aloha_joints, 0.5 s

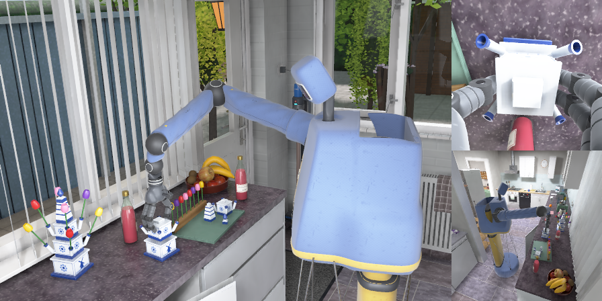R joints 109 21 -115 101 -69 13 100, 761 -32 1083, 1 0 -100, 35 94 1, 67, tips 0 -45 176, 15 44 178, -15 44 178. Torso joints 817. Base. Camera -47 1626 1950, 27 -92 -29, -96 -27 -5
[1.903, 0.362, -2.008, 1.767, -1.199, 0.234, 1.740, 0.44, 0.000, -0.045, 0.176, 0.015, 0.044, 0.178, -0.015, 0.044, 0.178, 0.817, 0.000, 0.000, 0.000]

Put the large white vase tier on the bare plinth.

[1.888, 0.362, -2.012, 1.765, -1.192, 0.219, 1.738, 0.34, 0.000, -0.029, 0.173, 0.015, 0.031, 0.176, -0.015, 0.031, 0.176, 0.817, 0.000, 0.000, 0.000]
